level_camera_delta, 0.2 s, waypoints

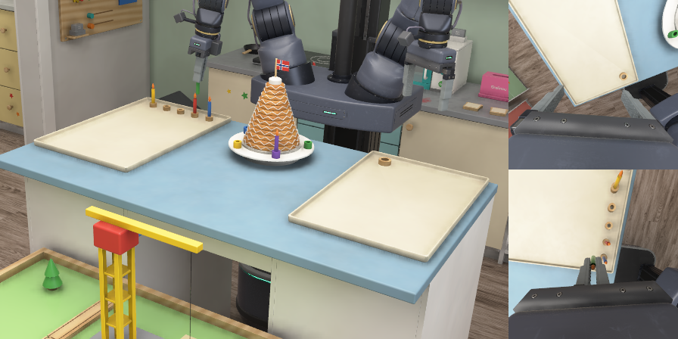R -128 567 1996, -16 98 6, 32 0 95, 9. L 410 486 1622, 0 100 0, -49 0 87, 110. Base. Camera 704, 2 39 92, 100 -5 0

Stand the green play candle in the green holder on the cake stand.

R547487471500497500498 L500500500500500500500
